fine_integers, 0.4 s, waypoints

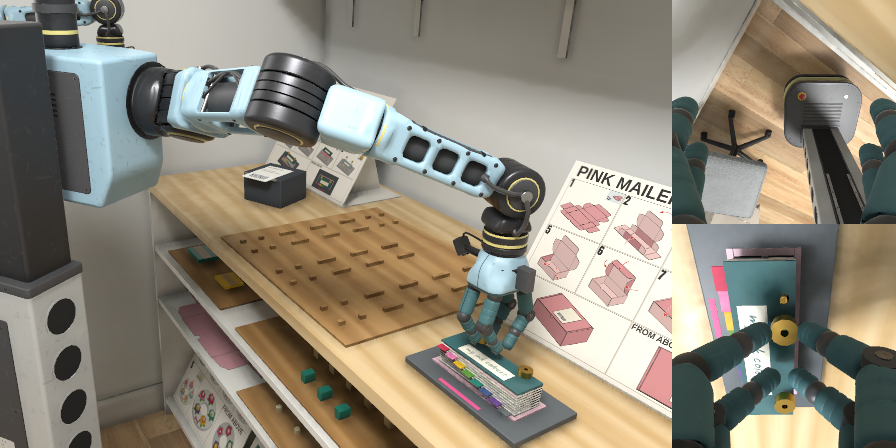R 66 -730 74, -2 -2 -100, 82 -58 0, 16, tips 19 -15 131, 19 17 131, -19 11 129, -19 -10 129. L 415 222 237, 0 0 -100, 0 -100 0, 112, tips 19 66 131, 19 -66 131, -19 -66 131, -19 66 131. Base. Camera -737 -813 538, 86 35 -36, 39 -92 4
6642,-73043,7417,27788,14395,-457,1590,1852,-1546,13056,1857,1664,13068,-1857,1074,12929,-1857,-1044,12918,41548,22175,23718,-31407,-10,33,11170,1857,6610,13104,1857,-6607,13105,-1857,-6607,13104,-1857,6614,13101,0,0,0

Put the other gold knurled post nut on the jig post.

7398,-71909,7302,27785,14394,-458,134,1852,-1396,12986,1857,1304,12910,-1857,1043,12917,-1857,-1034,12922,41558,22165,23715,-31414,-9,44,11170,1857,6610,13104,1857,-6607,13105,-1857,-6607,13105,-1857,6614,13101,-35,-4,-2
